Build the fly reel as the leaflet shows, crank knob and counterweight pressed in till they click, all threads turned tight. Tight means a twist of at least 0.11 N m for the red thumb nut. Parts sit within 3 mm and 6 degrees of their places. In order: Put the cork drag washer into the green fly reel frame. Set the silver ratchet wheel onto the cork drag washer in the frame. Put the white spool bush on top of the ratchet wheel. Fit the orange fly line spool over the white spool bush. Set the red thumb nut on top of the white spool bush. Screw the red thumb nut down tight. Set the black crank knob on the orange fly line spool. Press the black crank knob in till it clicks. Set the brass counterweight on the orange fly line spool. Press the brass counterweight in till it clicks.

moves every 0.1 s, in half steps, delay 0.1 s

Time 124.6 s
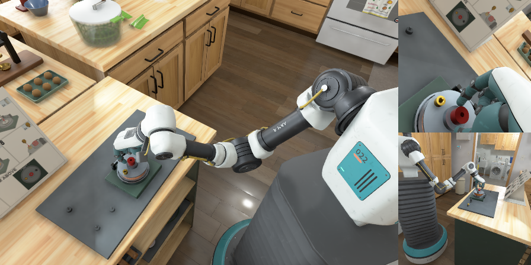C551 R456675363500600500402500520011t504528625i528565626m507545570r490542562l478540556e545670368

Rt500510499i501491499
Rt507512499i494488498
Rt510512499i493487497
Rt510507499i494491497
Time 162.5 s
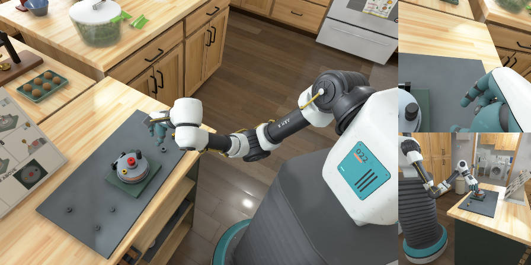C551 R475671384475596486453501588017t515525624i515569626m506544574r490540564l478540558e561676387

R549518537491532521500l500499501
R547516535494530522500
R544518534494530522500
R541516530496526522500
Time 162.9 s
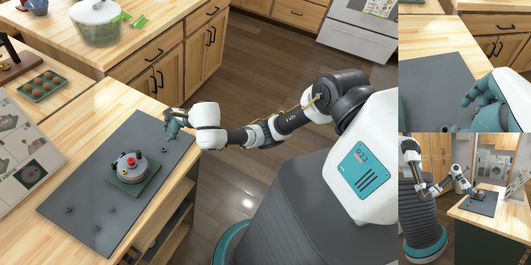C551 R484675392457590488473501596017t515525624i515569626m506544574r490540566l478539559e576675399

R539514529497524519500l501500500
R533512524498522517500
R528512521498520515500
R525512516499518513500
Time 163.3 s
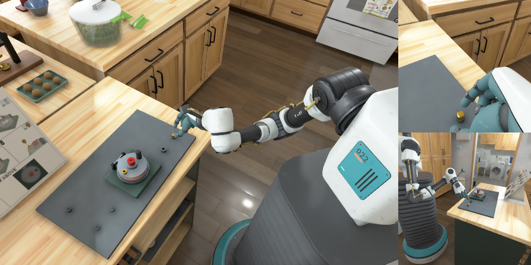C551 R491678399444583494490501599017t515525624i515569626m506544574r490540566l479539559e587673406

R520508513501514512500
R517506510501512510500
R513504509500510506500
R507502504
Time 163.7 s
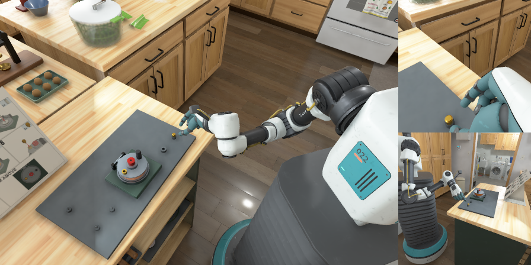C551 R495680402437578499500501600017t515525624i515569626m506544574r490540566l479539559e593673407

hold
hold
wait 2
R499498496
R497500495
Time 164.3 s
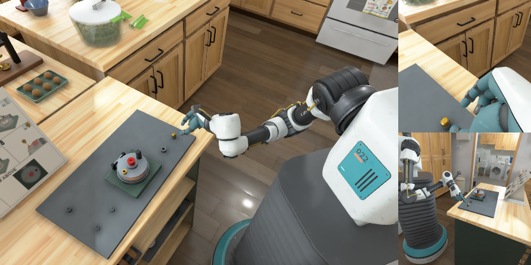C551 R495680403437578500501501600017t515525624i515569626m506544574r490540566l479539559e593673407

hold
hold
hold
R491510498502500501500t500501500i500498500
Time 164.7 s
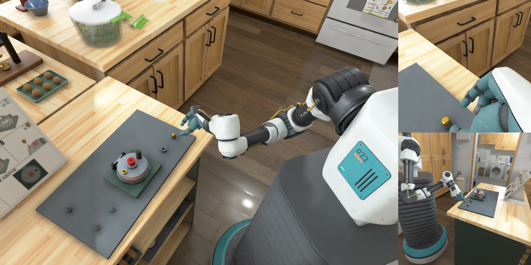C551 R495681402437578500501501600017t515525624i515569626m506544574r490540566l479539559e593673406

R482522501t500506499i500494499m500500499r500500499
R477528500t500501500i500499500m500499500r499500500
R477526498t500501500i500499500r500500501
R481524497i500501500m500500501r500500501
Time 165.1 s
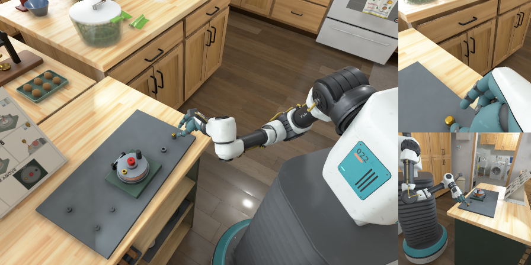C551 R491685403437577501501500600012t515528624i515566625m506543574r490540566l479539559e592675403

R483520498
R487516497
R491510498
R495504497
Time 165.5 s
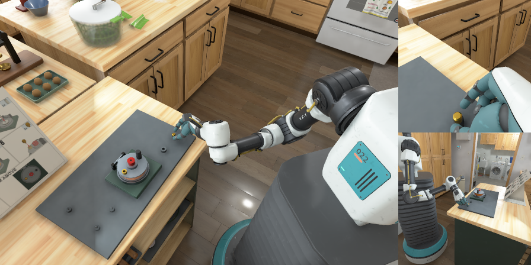C551 R488690403437577501501500600013t515527624i515567625m506543574r490540567l479539559e591676401

hold
hold
Rt500505500i500496500
hold
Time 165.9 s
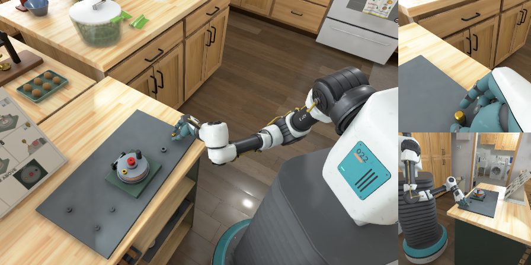C551 R487690403437577501501500600012t515528624i515566625m506543574r490540567l479539559e591676401

Rt500505500i500496500
Rt500504500i500496500
Rt500504500i500496500
Rt500504500i501495500
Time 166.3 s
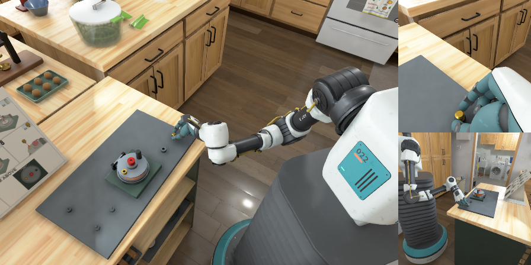C551 R487690403437577501501500600004t515533624i515561625m506543574r490540567l479539559e591676401

Rt500499500i501495500
Rt500503499i500497499r500500499
Rt501509497i501493497m500500498r500500498l500500499
Rt501516495i501489495m500500497r500500497l500500497
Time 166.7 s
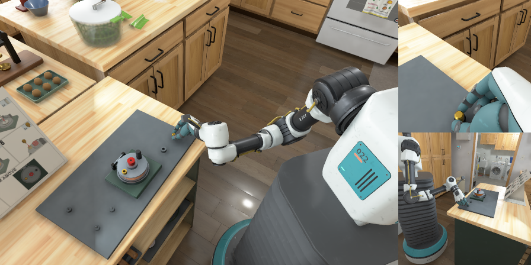C551 R487690403437577501501500600003t515533624i516559625m506544574r490540566l479539559e591676401

Rt501516495i502488496r500500497l501500497
Ri502488496m500500497r500500497
Rt501514496m500500497r500500497l501501498
Rm500500497r500500497l500500498
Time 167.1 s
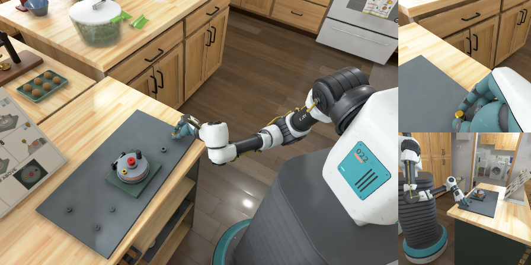C551 R487690403437577501501500600001t515535624i516559625m506544570r490540562l479540556e591676401

Rm500500497r500500497l500500498
Rm500500497r500500497l500500498
hold
Rm500500497r500501498l500501498
R500498500
hold
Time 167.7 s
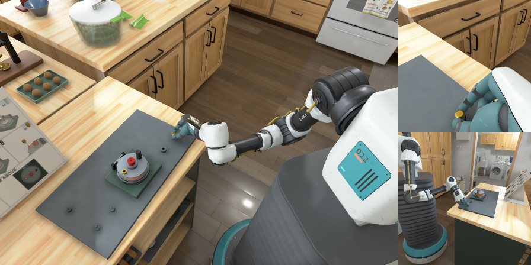C551 R487690403437577501501500600001t515535624i516559625m506544565r490540558l479540552e591676401

Rt502514495m500501497r500501498l500501499
hold
hold
R502490499r499502499l500501499
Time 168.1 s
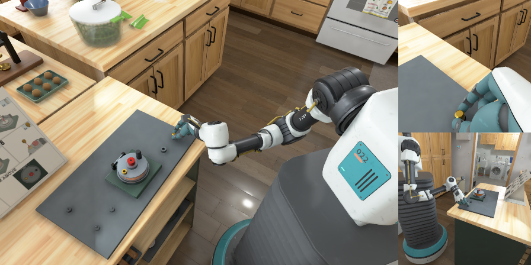C551 R487690403437577501501500600002t516535624i516558625m507545563r490541556l478541551e591676401

R502480499
R499462498
R498450494
R492436477499494498500
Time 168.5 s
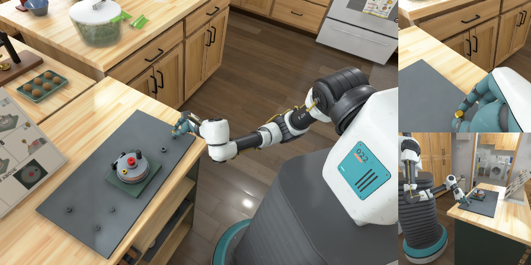C551 R487684403437577501501500600002t516535624i516559625m507545563r490543556l478542551e588675403

R485428460501490496500
R476424442500484494500
R473426429500482494500
R468426420500478494500
